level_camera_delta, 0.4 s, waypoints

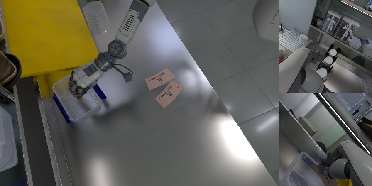R -276 716 364, -51 84 -20, -63 -52 -58, 0, tips 15 39 126, 21 53 126, 3 51 127, -13 47 122, -28 49 109. L 309 374 41, -74 54 40, 46 -3 89, 96, tips 15 12 123, 21 -106 124, 4 -106 125, -13 -107 122, -28 -104 102. Camera 838, -7 89 45, 100 7 0

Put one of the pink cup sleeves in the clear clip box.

R490557485509506504500t502521493i499487495m501494497r500500500l500501500 L500500500
